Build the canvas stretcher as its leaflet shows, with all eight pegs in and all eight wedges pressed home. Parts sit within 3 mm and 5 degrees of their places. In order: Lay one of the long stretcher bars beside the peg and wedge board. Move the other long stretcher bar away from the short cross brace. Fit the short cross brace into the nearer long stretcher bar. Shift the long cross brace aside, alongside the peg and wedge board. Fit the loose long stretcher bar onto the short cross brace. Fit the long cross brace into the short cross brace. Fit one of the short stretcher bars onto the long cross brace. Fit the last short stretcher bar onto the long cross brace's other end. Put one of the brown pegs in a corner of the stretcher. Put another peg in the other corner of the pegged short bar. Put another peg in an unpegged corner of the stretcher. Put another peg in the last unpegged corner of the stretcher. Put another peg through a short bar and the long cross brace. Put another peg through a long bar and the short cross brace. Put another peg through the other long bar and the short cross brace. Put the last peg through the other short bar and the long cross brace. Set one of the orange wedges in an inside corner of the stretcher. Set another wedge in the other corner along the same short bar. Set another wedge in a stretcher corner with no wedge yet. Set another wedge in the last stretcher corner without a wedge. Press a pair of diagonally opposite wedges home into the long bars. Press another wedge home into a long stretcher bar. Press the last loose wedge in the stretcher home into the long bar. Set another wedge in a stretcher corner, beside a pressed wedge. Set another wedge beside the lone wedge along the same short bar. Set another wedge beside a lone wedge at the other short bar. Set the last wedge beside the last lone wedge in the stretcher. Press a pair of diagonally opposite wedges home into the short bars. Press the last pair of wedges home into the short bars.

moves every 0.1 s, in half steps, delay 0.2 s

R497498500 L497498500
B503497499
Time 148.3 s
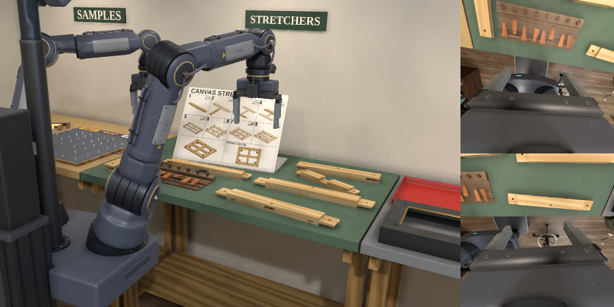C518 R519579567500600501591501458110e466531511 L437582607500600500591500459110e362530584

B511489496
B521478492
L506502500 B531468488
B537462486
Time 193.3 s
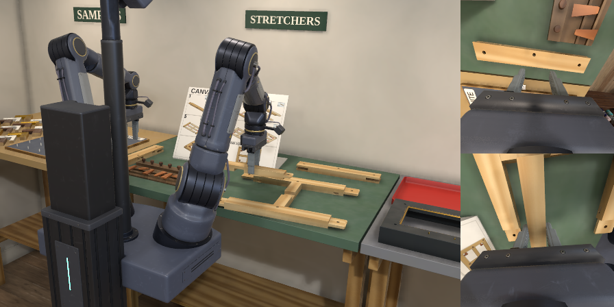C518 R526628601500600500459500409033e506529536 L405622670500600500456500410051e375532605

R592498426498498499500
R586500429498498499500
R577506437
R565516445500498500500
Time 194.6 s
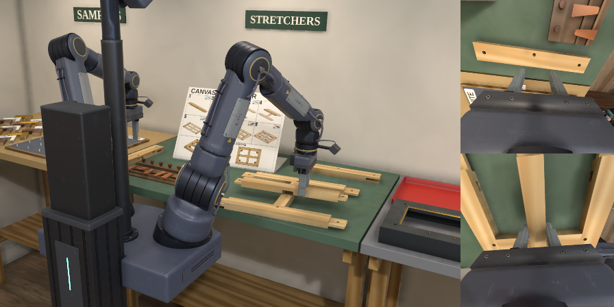C518 R558634575500600500462500408033e511531532 L405622670500600500456500410051e375532605

R494498500
hold
R497498500
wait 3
R500500497
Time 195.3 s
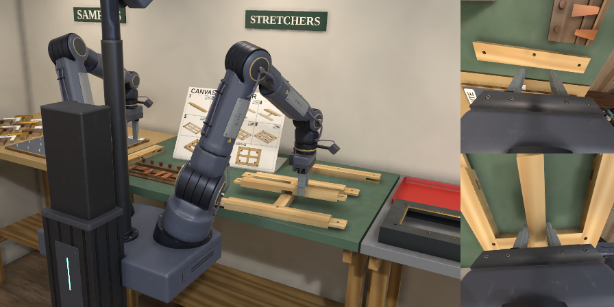C518 R558634576500600500462500408033e511531532 L405622670500600500456500410051e375532605

R500502497
R500506497
R500510497
R500510497
R498510499
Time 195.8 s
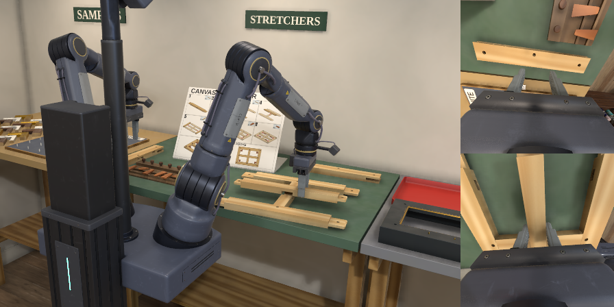C518 R558636576500600500462500408033e511531533 L405622670500600500456500410051e375532605

R498510499
R498508499
R498508499
R498512499
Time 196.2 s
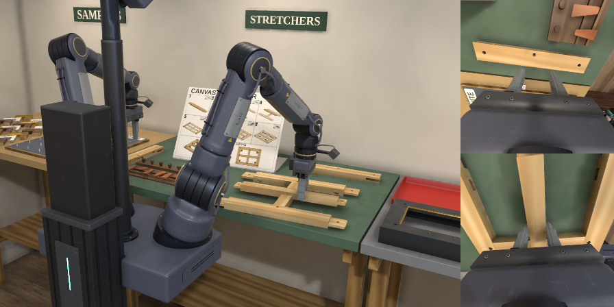C518 R558638575500600500462500408034e512531534 L405622670500600500456500410051e375532605

R498494499500500500500
R498486499
hold
hold
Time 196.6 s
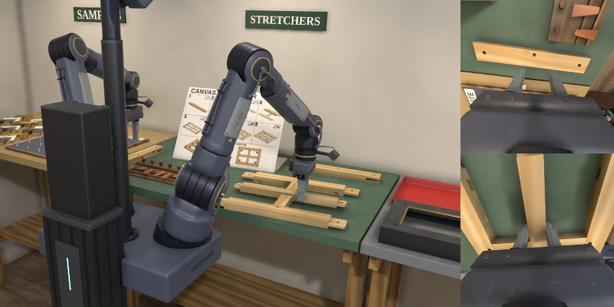C518 R558638575500600500462500408033e512531534 L405622670500600500456500410051e375532605

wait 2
R501498498
hold
R498498499
R496498499
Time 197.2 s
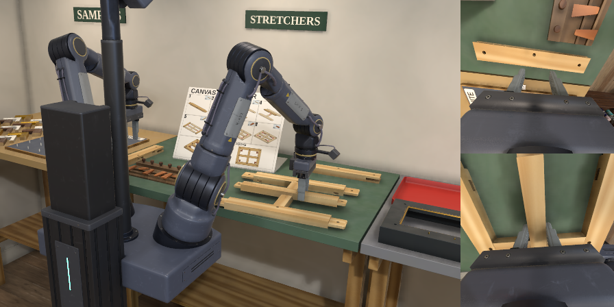C518 R558638576500600500462500408033e512532534 L405622670500600500456500410051e375532605

hold
hold
R500498497
R501498496
R503498497
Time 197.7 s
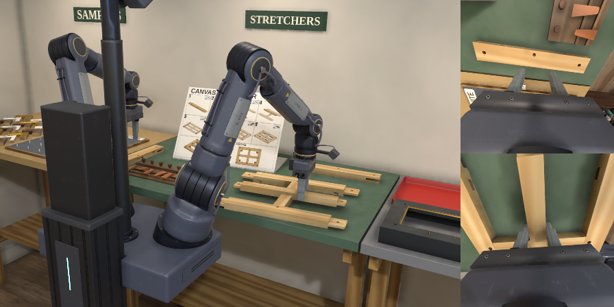C518 R558638576500600500462500408033e512531534 L405622670500600500456500410051e375532605

R503498497
R503500500
R502500501
R499498502
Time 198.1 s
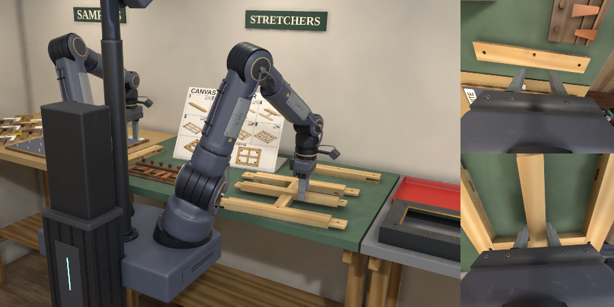C518 R558638575499600500462500408033e512532534 L405622670500600500456500410051e375532605

R497498500
R494498500
R494498500
R497498497
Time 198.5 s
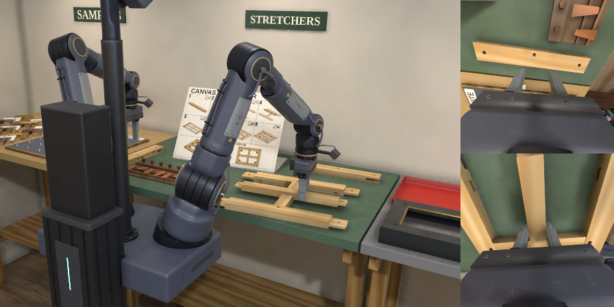C518 R558638576500600500462500408033e512532535 L405622670500600500456500410051e375532605

R500498497
hold
R500498497
hold
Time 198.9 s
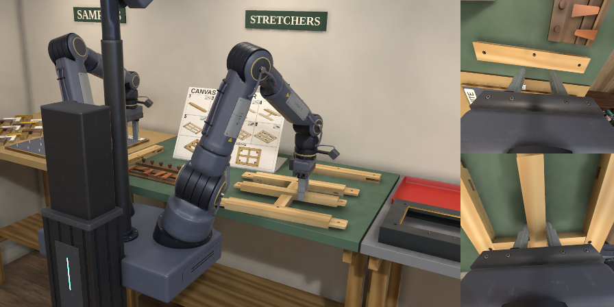C518 R558638576500600500462500408033e512532534 L405622670500600500456500410051e375532605

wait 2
R498504499
R498508499
R498510499
R498510499
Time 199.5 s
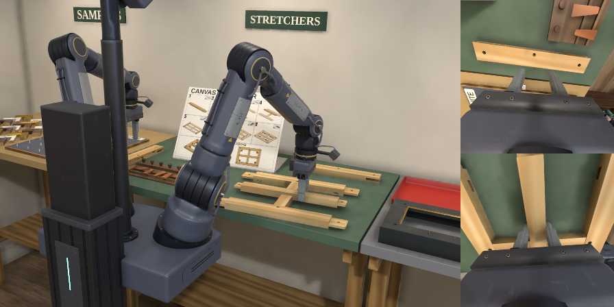C518 R558639576500600500462500408033e512532535 L405622670500600500456500410051e375532605

R500510497
R500508497
R498498499
hold
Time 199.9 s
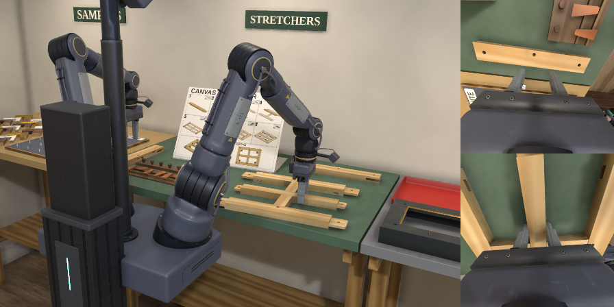C518 R558640576500600500462500408034e513532536 L405622670500600500456500410051e375532605

hold
R500498497
hold
hold
L503500503500482500509
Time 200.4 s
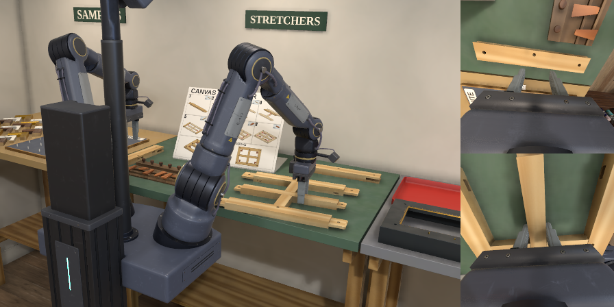C518 R558640576500600500462500408033e513532536 L405622670500600500456500410051e375532605

L506504508500462500500
L511506512500448500500
L514506514500438500500
L516506516500434500500
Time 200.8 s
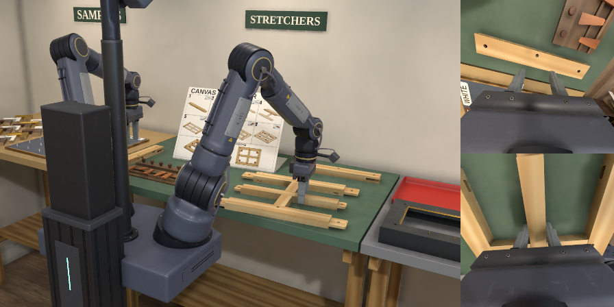C518 R558640576500600500462500408033e513532536 L406623672500600500479500402052e376532607

L514508514500434500500
L513508516503434500500
L513508516503434500500
L514506514500434500500
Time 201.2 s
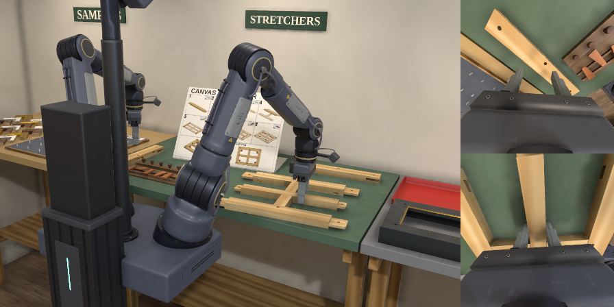C518 R558640576500600500462500408033e513532536 L410625676500600500528500404060e380533611

L514508514498434499500
L514510514500436500500
L512516513500438500500
L509528511501450498500
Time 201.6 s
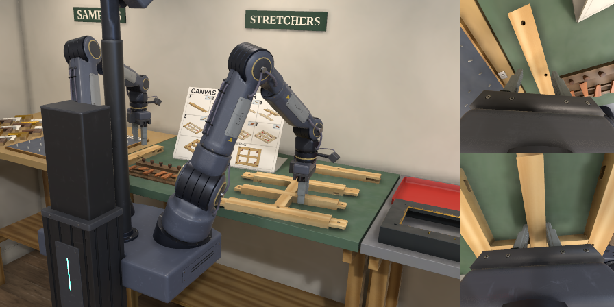C518 R558640576500600500462500408033e513532536 L413626679500600500566500425060e383534614

L506538505501466498500
L502526501500482500500
L500508500
hold
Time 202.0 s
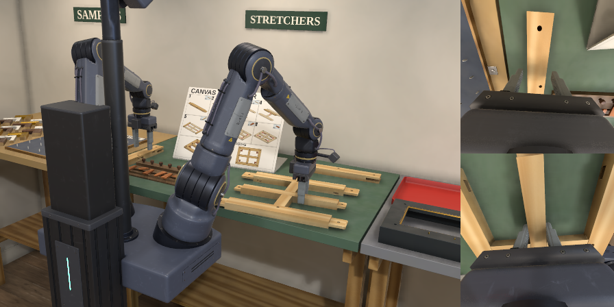C518 R558640576500600500462500408033e513532536 L415633681500600500587500452060e388536618

hold
hold
hold
L497498500
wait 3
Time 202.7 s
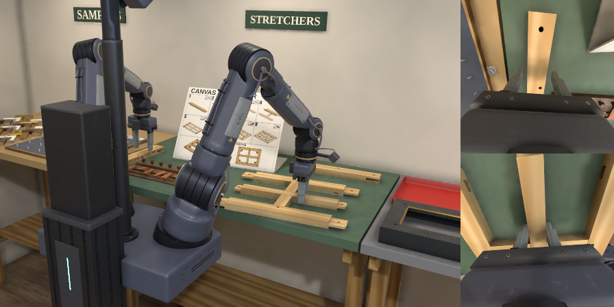C518 R558640576500600500462500408033e513532536 L414633681500600500588500452060e388536618

L500504497
L500512494
L498528496
L500540497
L500530497
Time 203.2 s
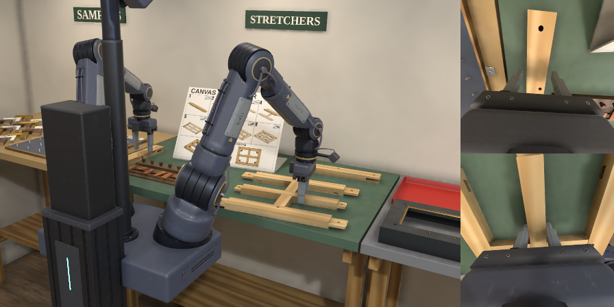C518 R558640576500600500462500408033e513532536 L415635681500600500587500452060e388536619

hold
hold
L498498499
L498498499500500500460
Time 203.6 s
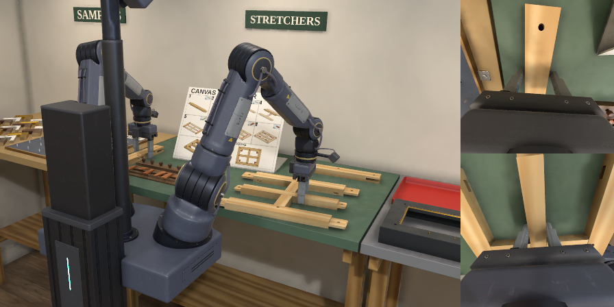C518 R558640576500600500462500408033e513532536 L415640681500600500588500452060e389537621

L498498499500500500460
L498500499500500500460
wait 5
L498498499500500500460
L498498499500500500490
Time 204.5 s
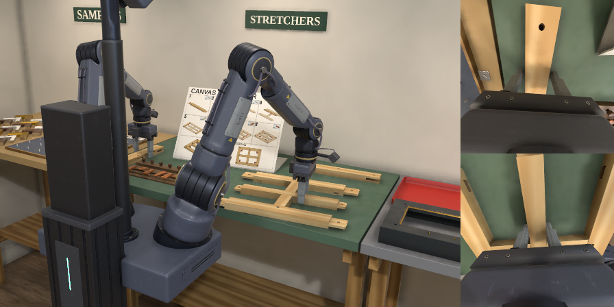C518 R558640576500600500462500408033e513532536 L414641681500600500588500452053e389537621

L498494499502500501490
L500476500502500501490
L502456494500498500500
L516438474500486500500
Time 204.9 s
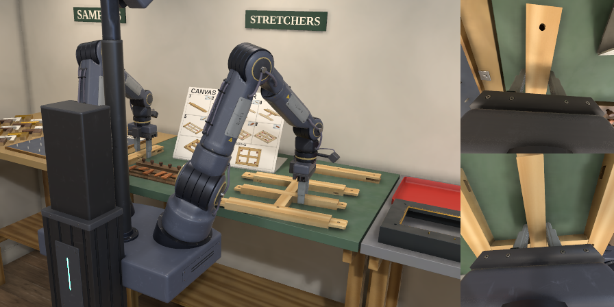C518 R558640576500600500462500408033e513532536 L414640681499600500587501452045e389537620

L534432450500472500500
L553450425500460500500
L570472405500450500500
L578486401500456500500
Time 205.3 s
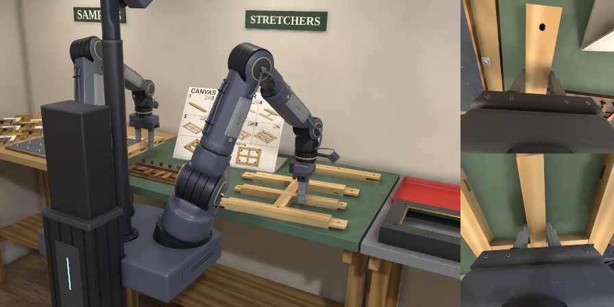C518 R558640576500600500462500408033e513532536 L420627674499600501594501465045e386532610

L584490403498468499500
L590496411
L601500418498504499500
L606504424500520500500
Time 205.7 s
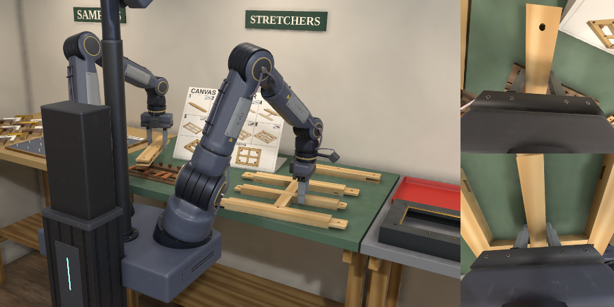C518 R558640576500600500462500408033e513532536 L437624653499600501600501493045e388530605

L606506430498528499500
L608506431498526499500
L609506430498524499500
L606504427498518499500
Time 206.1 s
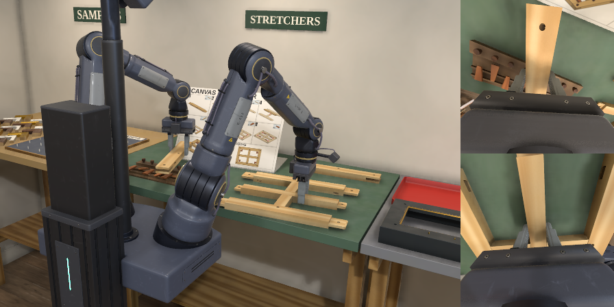C518 R558640576500600500462500408033e513532536 L461626637499600500598501478045e401531606

L603504427498514499500
L602506429501510498500
L598512431501508498500
L575530445498506499500
